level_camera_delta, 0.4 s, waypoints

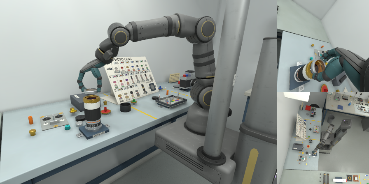R -173 140 529, 0 100 0, -98 0 17, 45, tips 13 8 104, 21 66 105, 5 67 105. Base. Camera 314, 0 27 96, 100 -2 0

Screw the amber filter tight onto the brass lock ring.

R501500501500500500486t501528494i498485497m500486497 B500500500
